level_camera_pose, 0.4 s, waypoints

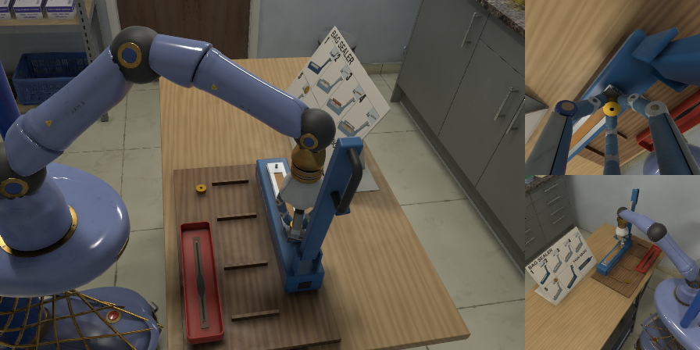R 118 710 611, 0 100 0, -94 0 -34, 20, tips 0 -18 147, 14 9 146, -17 8 146. Base. Camera 818, 4 68 73, 100 -7 0
R530678403500600500406500466020t500500500i500500500m500500500 B500500500

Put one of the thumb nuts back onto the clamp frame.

R529678403500600500426500432026t500497500i503502500m497502500
